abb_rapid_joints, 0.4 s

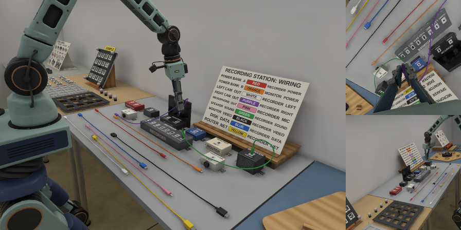R joints 12 25 2 105 -6 39 21, 542 -114 199, 17 -9 -98, 46 89 0, 12. Torso joints 369. Base. Camera -103 -822 533, 61 70 -37, 76 -64 3
MoveAbsJ [12.1,25.3,1.6,105.2,-6.3,39.1,20.9], vmax, fine, tool0;
g_MoveTo 11.7;
Set_torso [369.4];
Set_base [0.0,0.0,0.0];

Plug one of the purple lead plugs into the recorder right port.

MoveAbsJ [-15.6,25.6,-17.1,108.2,-22.2,35.4,71.1], vmax, fine, tool0;
g_MoveTo 0.0;
